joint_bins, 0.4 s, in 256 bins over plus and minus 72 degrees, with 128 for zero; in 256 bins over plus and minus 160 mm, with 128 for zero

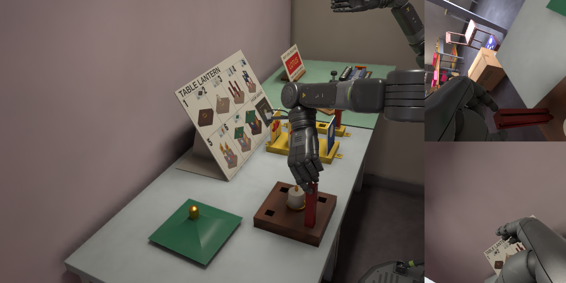R joints 39 56 7 114 -83 54 -101, 442 -251 492, 16 99 3, 99 -17 3, 96, tips 15 -12 123, 21 106 124, 4 106 125, -13 107 122, -28 104 102. L joints 121 55 -133 97 87 -110 112, 375 439 175, -44 -2 -90, -3 -100 3, 17, tips 14 -25 124, 15 -71 125, 7 -44 65, -10 -42 57, -22 -41 51. Torso joints 381. Base. Camera 199 1169 725, 46 -74 -49, -87 -48 -9

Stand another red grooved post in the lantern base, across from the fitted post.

128 128 128 128 128 128 128 255 128 128 128 128 128 128 128 128 128 128 128 128 128 128 128 132 127 130 134 120 130 114 62 128 128 128 128 130 128 127 128 132 128 129 134 129 130 133 128 128 128 128
